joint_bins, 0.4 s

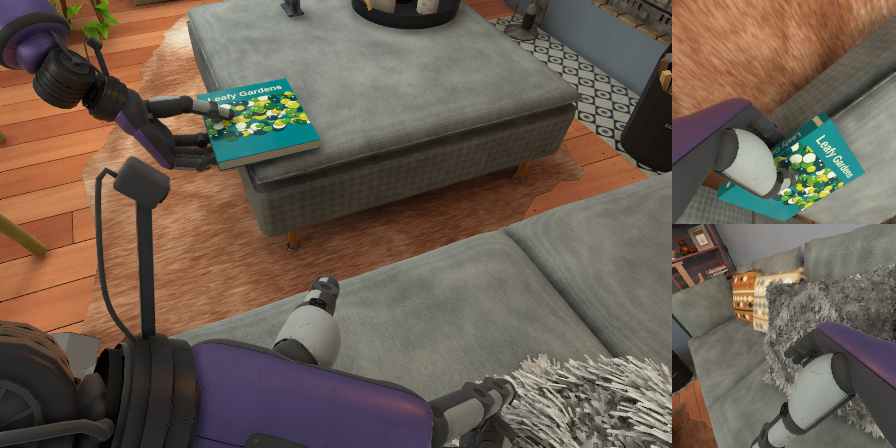R joints 51 21 -52 110 -2 -77 120, 897 -49 636, 50 60 -62, 73 -68 -7, 168, tips 26 -19 216, 37 182 218, 7 183 219, -22 184 213, -49 181 180. L joints 20 75 -57 115 -10 -47 -81, 657 665 400, 96 23 -13, 13 2 99, 20, tips 26 -59 217, 36 -106 219, 7 -106 219, -22 -107 213, -48 -108 191. Torso joints 197. Camera 795 -241 1057, 10 65 -76, 99 -13 2

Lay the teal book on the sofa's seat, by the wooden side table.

128 128 128 128 128 128 128 255 128 128 128 128 128 128 128 128 128 128 128 128 128 128 128 125 132 130 133 120 125 135 8 128 128 128 128 128 128 128 128 128 128 128 128 128 128 128 128
